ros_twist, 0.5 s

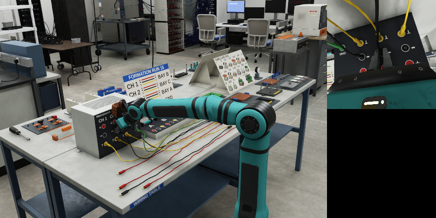R 756 -30 127, 73 -10 -68, 14 99 0, 10. Camera -305 1071 795, 54 -77 -35, -83 -56 -5

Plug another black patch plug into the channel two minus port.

twist: {linear: {x: 0.003, y: 0.000, z: 0.001}, angular: {x: 0.00, y: 0.00, z: 0.00}}
gripper: {position: 0.000}
